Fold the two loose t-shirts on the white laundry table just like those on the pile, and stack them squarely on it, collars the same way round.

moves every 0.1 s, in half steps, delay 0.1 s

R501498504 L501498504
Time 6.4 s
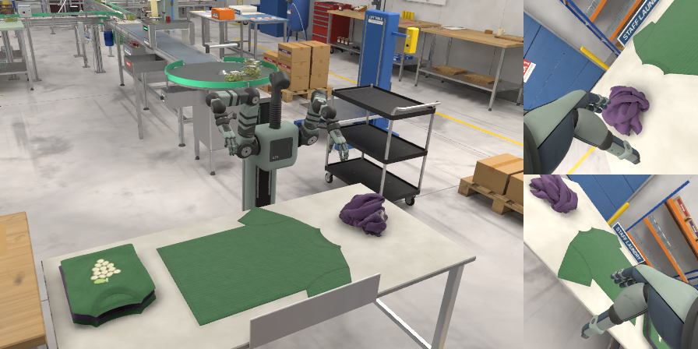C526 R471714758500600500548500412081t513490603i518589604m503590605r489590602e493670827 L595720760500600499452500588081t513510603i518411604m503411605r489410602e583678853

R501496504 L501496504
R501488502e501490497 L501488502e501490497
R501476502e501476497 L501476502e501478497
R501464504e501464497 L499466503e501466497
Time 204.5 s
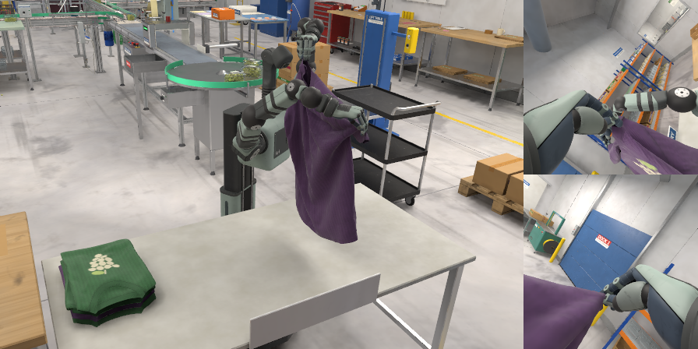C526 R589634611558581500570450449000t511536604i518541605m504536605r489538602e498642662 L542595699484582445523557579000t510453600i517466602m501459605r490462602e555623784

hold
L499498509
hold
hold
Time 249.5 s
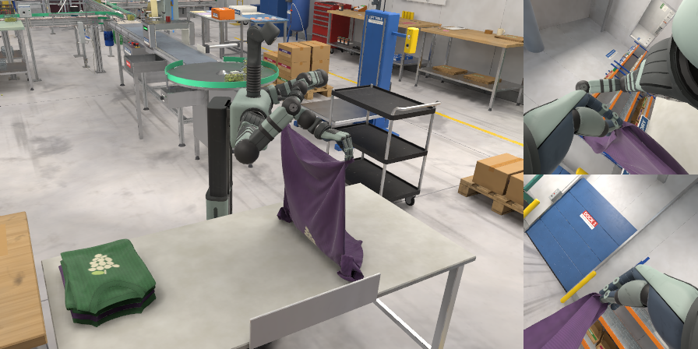C526 R582661621544583466560444442000t512538605i519542605m502540606r490539602e491667640 L530661715482581444526559577000t511463604i518464603m507456607r489462602e576645824

R511496511 L511500511 B493495500
R514496514 L514498514 B492494500
R516498513 L514498514 B492494500
R515498511 L513498512 B492494500
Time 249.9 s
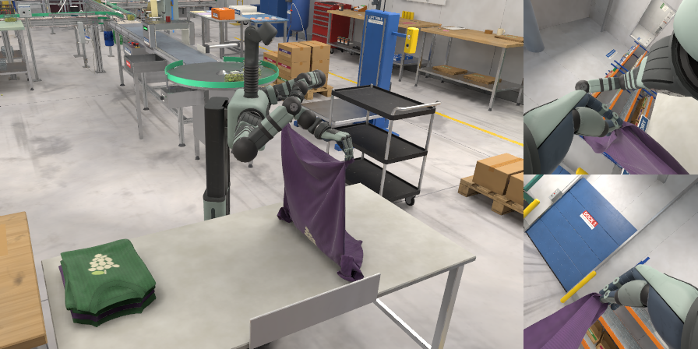C526 R582661621544583466560444442000t512538605i519542605m502540606r490539602e490664638 L530661715482581444526559577000t511463604i518464603m507456607r489462602e573646825

R516498513e517488500 L518500513 B491494501
R518498515e520490501 L520500514 B490494501
R518498515 L519498516500500500500 B490493500
R519494516499500498500 L519498516 B490493500
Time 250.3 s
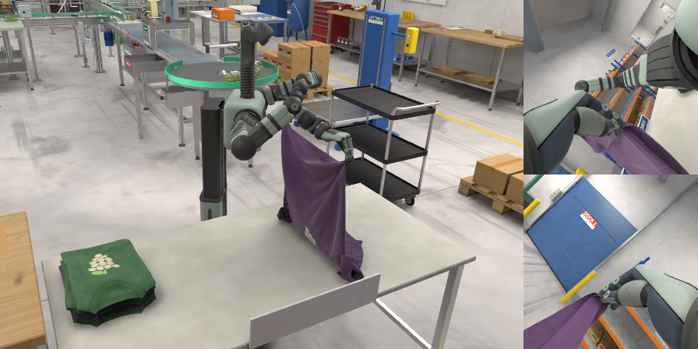C526 R582662621544583467560445442000t512538605i519542605m502540606r490539602e489661636 L531662715482581444526559577000t511463604i518464603m507456607r489462602e569648826

R519496516 L518498515 B489492500
R521498516 L521498516 B488492500
R523496515 L523498517 B488491500
R521498516 L522498518 B488492500
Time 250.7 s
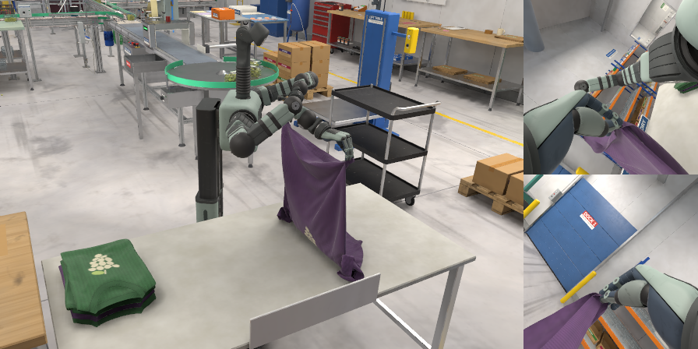C526 R582661621545583466560444442000t512538605i519542605m502540606r490539602e488658634 L530661715482581444525559577000t511463604i518464603m507456607r489462602e564649827

R524498519 L524498519 B488491500
R525498521 L526498518 B487491500
R526496518 L526498518e501516515 B487491500
R525496516 L526500518 B486491500
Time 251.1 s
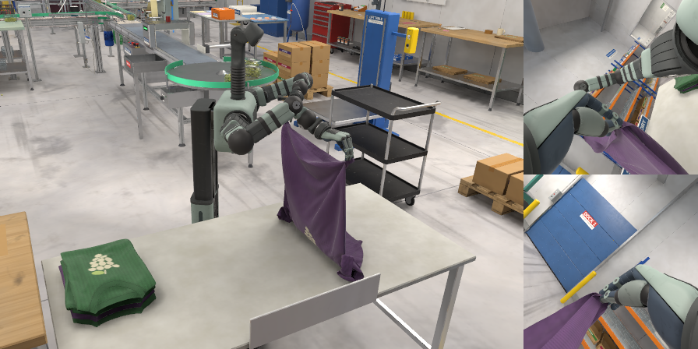C526 R582661621545583466560444442000t512538605i519542605m502540606r490539602e486654632 L531661715482581444525559577000t511463604i518464603m507456607r489462602e558650829

R526496518 L525500521 B486490500
R527498520 L527498520 B486490500
R527498520 L527498520 B486490500
R529498519 L529498519 B486490500
